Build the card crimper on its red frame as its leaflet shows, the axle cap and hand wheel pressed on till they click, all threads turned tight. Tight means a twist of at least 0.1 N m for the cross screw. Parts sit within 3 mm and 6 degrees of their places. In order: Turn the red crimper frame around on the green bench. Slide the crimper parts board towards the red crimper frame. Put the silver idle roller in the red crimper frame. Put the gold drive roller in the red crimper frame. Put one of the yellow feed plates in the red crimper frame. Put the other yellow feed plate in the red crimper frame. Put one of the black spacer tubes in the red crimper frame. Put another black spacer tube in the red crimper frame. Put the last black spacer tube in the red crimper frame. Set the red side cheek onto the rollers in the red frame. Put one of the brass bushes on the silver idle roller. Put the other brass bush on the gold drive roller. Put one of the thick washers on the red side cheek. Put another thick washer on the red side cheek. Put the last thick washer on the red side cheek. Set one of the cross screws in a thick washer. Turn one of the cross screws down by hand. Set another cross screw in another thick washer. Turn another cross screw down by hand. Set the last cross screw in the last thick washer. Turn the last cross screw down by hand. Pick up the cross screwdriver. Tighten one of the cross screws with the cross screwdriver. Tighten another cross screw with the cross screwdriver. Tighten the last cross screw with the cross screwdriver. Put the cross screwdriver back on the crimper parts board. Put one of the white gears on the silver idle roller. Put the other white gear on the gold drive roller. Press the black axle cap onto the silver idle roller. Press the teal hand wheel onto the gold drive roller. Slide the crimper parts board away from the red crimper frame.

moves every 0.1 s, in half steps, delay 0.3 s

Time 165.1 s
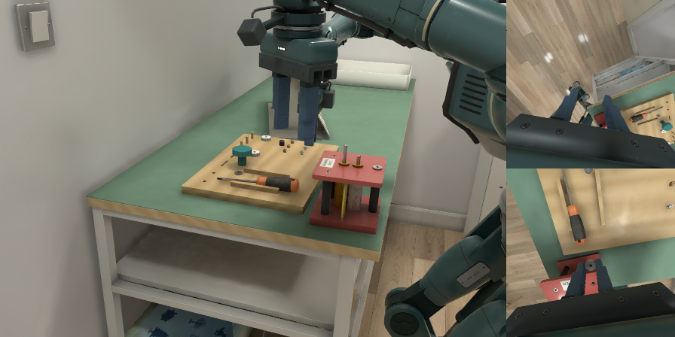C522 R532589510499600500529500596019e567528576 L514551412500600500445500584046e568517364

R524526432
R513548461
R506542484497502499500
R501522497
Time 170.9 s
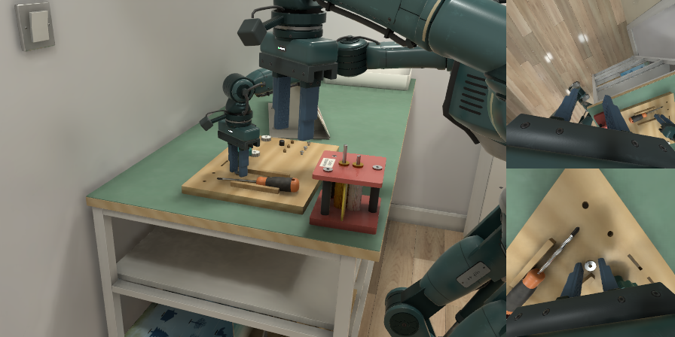C522 R490619535500600500437500578029e559550560 L514551412500600500445500584046e568517364

hold
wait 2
R500480500
R504456498500498500500
R522440490500494500500
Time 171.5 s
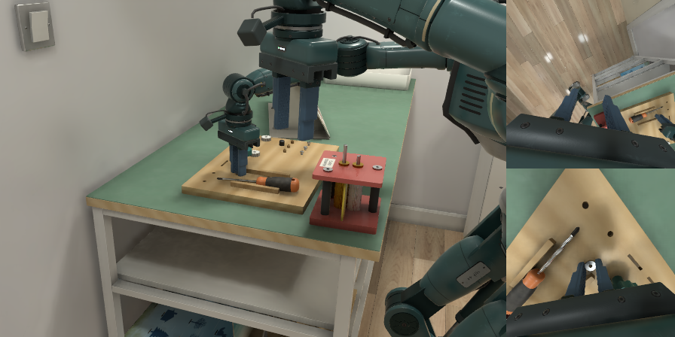C522 R490619535500600500437500578019e559550560 L514551412500600500445500584046e568517364

R542436481500488500500
R568444471500480500500
R588456461499472498500
R597462457499470498500e525464546
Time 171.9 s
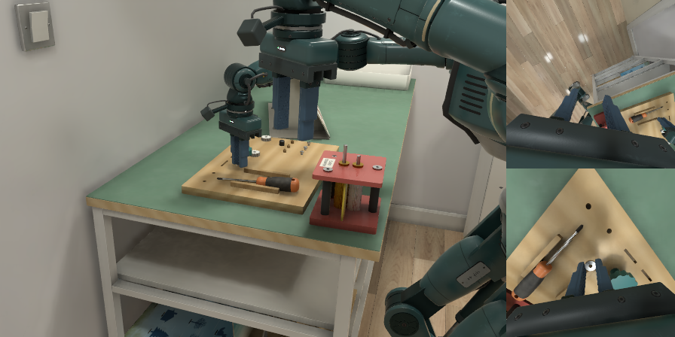C522 R492611534499600500435499576019e560545564 L514551412500600500445500584046e568517364

R599462456499470498500
R599464456499470498500
R597464457501470497500
R599466456501470497500
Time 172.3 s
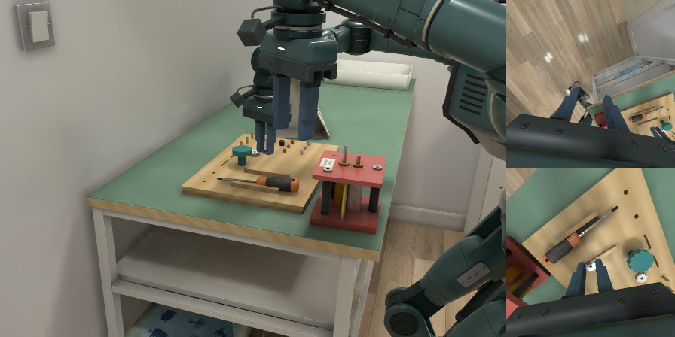C522 R509600527499600500422499563019e566537575 L514551412500600500445500584046e568517364

R599472456499470498500
R590488461499474498500
R573506466499478498500
R543514478499486498500
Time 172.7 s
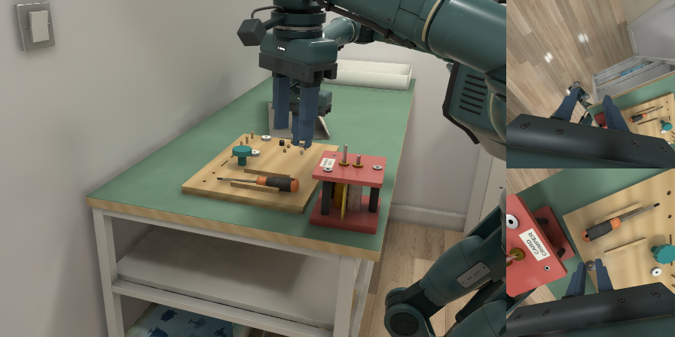C522 R530592517499600501410499544019e570532580 L514551412500600500445500584046e568517364

R514512491
R502508499
hold
hold
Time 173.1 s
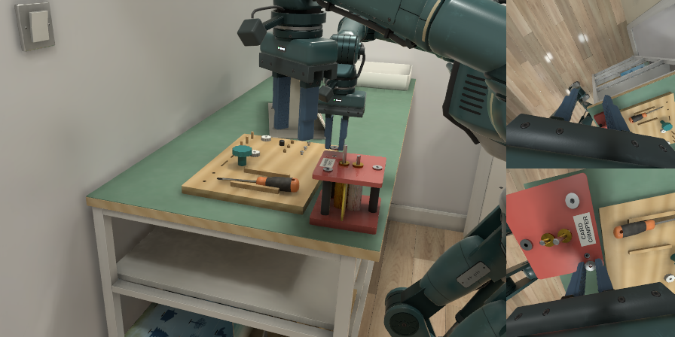C522 R545592510499600500404499529019e570531581 L514551412500600500445500584046e568517364

hold
R499500498
R497500495
R496502491
R498504490
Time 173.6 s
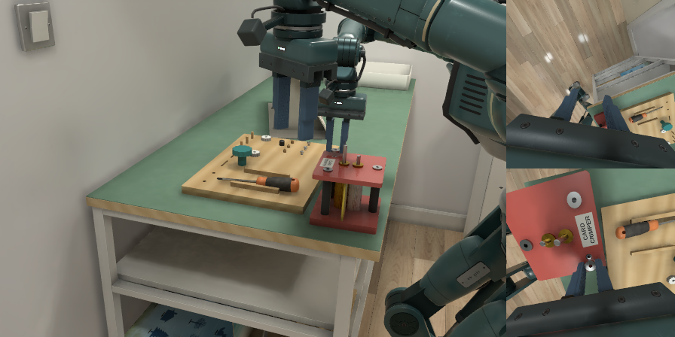C522 R546593510500600500404500529019e570532580 L514551412500600500445500584046e568517364

R498504490
R498502490
R497504493
R498506496
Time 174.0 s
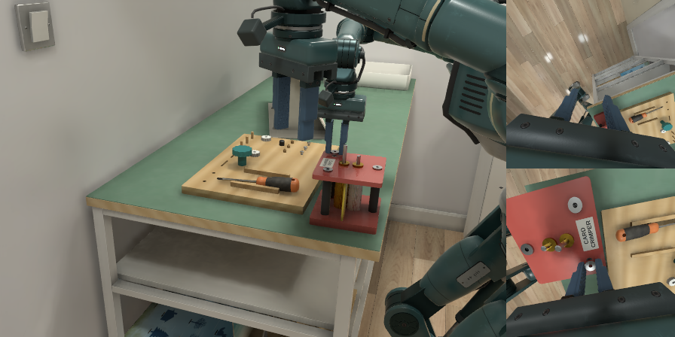C522 R545594508500600500404500529019e569532579 L514551412500600500445500584046e568517364

R500506500
hold
hold
R500502500500500500510
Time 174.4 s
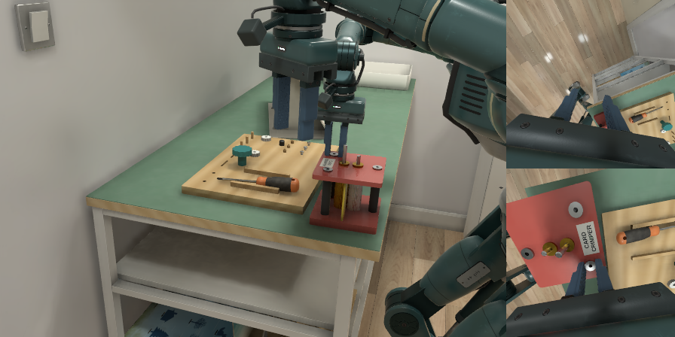C522 R545595507500600500404500529019e568533578 L514551412500600500445500584046e568517364

hold
hold
hold
R502498499
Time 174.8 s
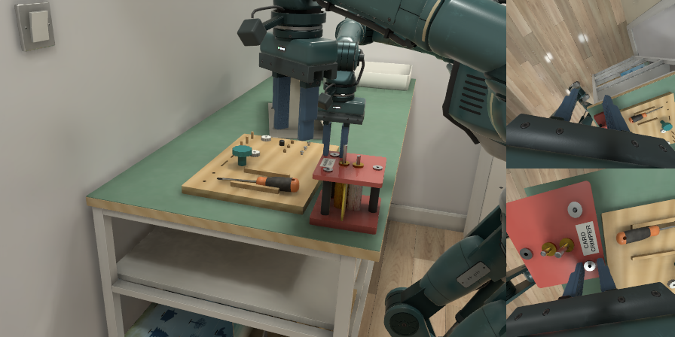C522 R545595507499600500404499529028e568533578 L514551412500600500445500584046e568517364

R502484499
R499468503500500500491
R496458520500496500500
R491460542500494500500
R487488568500490500500e537492547
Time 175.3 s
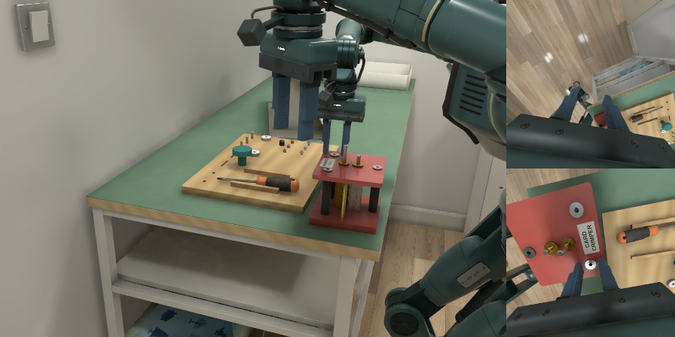C522 R545593507500600500404500529029e568532578 L514551412500600500445500584046e568517364

R483516587500484500500
R483530596500484500500
R482534599502484499500
R480532595502484499500
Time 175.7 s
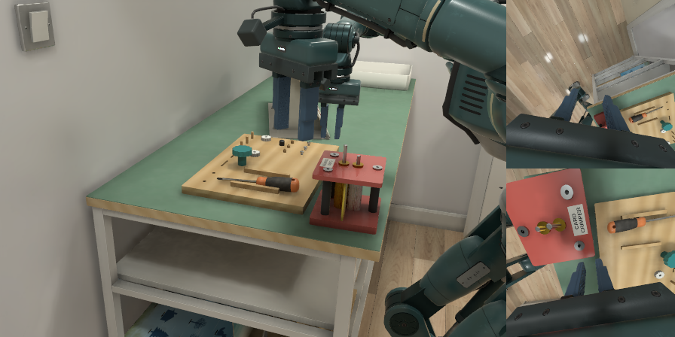C522 R543588518499600500403499523020e573529584 L514551412500600500445500584046e568517364

R480532595500484500500
R481532597501484502500
R484532598500484500500
R483530596500484500500e540510525
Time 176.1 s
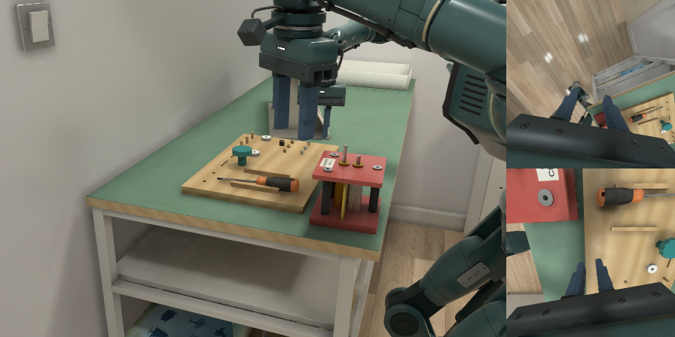C522 R539595539500600500401500511020e584534596 L514551412500600500445500584046e568517364

R483532592502484499500e533508520
R483538578503486501500e524510513
R487544561501490502500
R494532534500494500500
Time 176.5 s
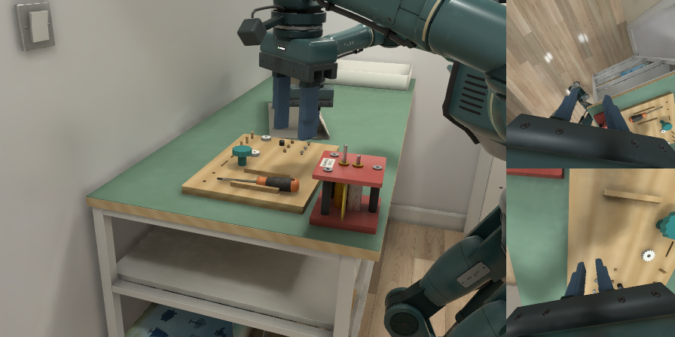C522 R535602560500600500400500499020e594538603 L514551412500600500445500584046e568517364

R499518512
hold
hold
hold
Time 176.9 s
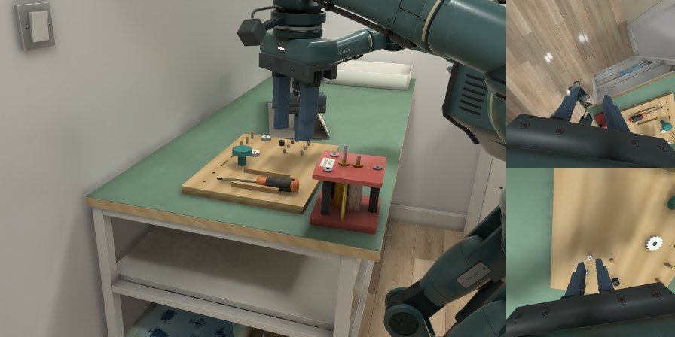C522 R533609571500600500400500492020e598541606 L514551412500600500445500584046e568517364

R503528497
R505552496
R504546498
R500522500
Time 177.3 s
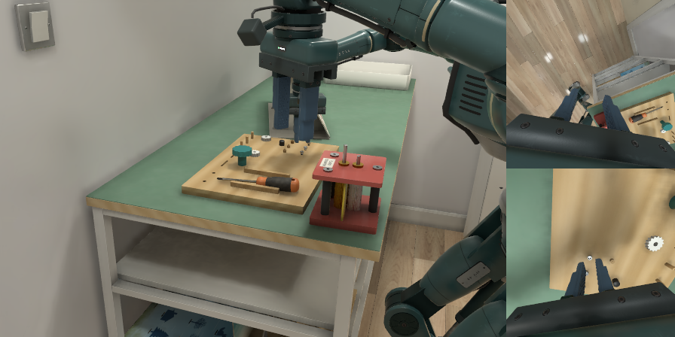C522 R533610571499600500400499493020e598541606 L514551412500600500445500584046e568517364

hold
hold
R500500500500500500480
hold
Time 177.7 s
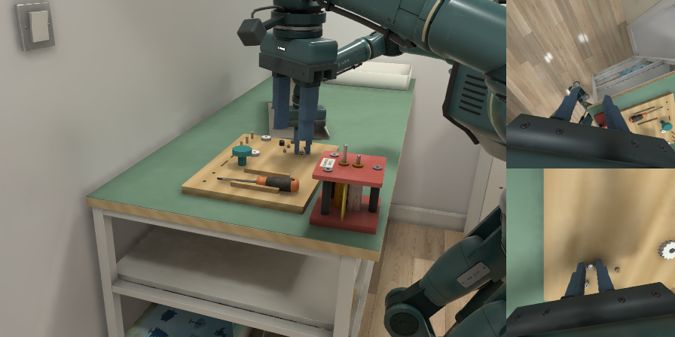C522 R533618571500600501400500492020e597544605 L514551412500600500445500584046e568517364

hold
hold
hold
hold
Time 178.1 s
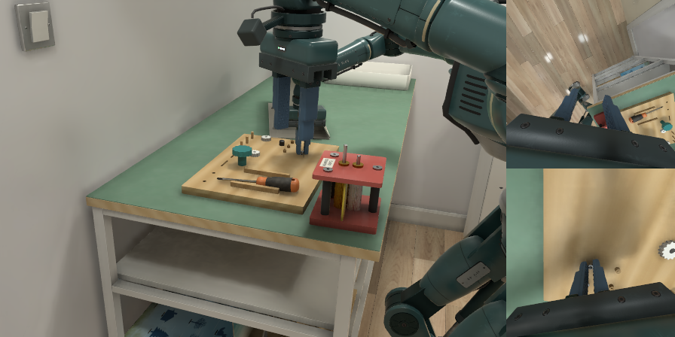C522 R533618571499600501400500492010e597544605 L514551412500600500445500584046e568517364

R500484500
R503466497500498500500
R509452476500480500500
R518446452500460500500
R526450428500440500500
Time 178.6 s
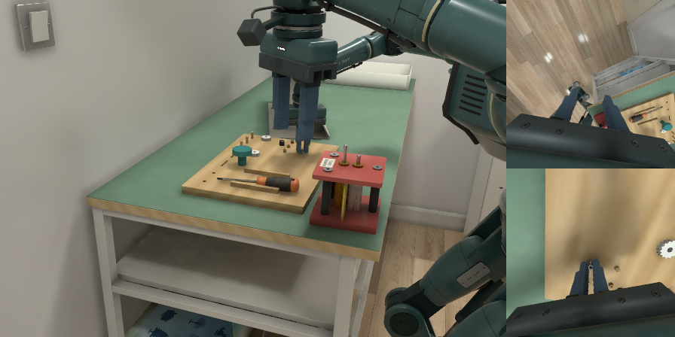C522 R533616571500600501400500492010e597544605 L514551412500600500445500584046e568517364

R533458414500426500500
R536462406499420498500e469476481
R536462406499420498500e462476476
R536460406499420498500
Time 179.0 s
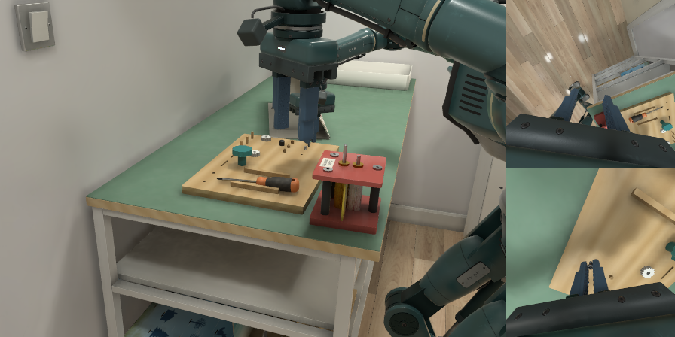C522 R538605559499600500409499459010e597540605 L514551412500600500445500584046e568517364

R536462406500420500500
R536462406500422500500
R535462404499420498500
R536464406499420498500
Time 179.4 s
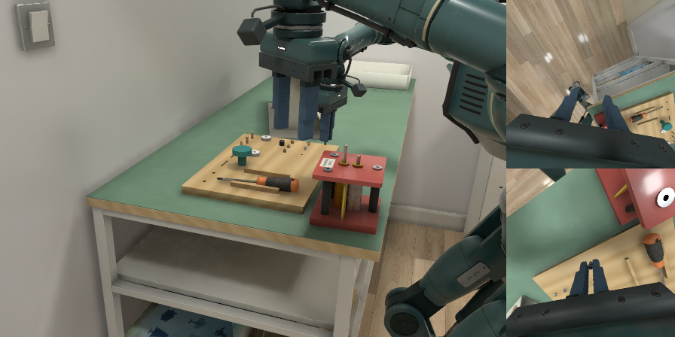C522 R546597538499600500449500414009e590536600 L514551412500600500445500584046e568517364

R534468407500420500500e445476439
R534472407500420500500e446476430
R536474406499420498500e448482425
R534480412499424498500
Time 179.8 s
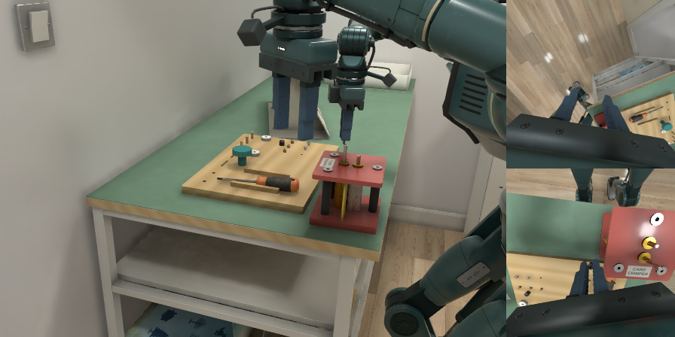C522 R553589518499600500507500400009e578532590 L514551412500600500445500584046e568517364

R530490418500426500500
R526514428500438500500
R521534442498454501500
R512532468498476501500
